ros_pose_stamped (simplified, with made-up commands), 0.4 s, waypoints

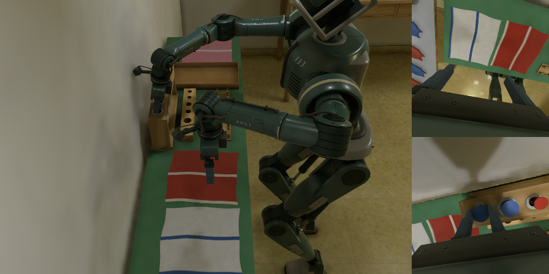R 607 -26 184, 21 1 -98, 1 -100 -1, 32. L 394 367 302, 0 0 -100, 0 -100 0, 110. Base. Camera 346 1184 1195, 5 -72 -69, -100 -3 -4
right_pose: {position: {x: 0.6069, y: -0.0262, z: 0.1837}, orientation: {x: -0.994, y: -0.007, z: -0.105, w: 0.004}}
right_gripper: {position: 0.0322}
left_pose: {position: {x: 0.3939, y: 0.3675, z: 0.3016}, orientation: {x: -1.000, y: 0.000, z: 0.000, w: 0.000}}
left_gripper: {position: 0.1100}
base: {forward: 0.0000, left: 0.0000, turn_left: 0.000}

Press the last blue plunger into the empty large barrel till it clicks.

right_pose: {position: {x: 0.6068, y: -0.0261, z: 0.1740}, orientation: {x: -0.994, y: -0.007, z: -0.105, w: 0.005}}
right_gripper: {position: 0.0248}
left_pose: {position: {x: 0.3942, y: 0.3674, z: 0.3014}, orientation: {x: -1.000, y: 0.000, z: 0.000, w: 0.000}}
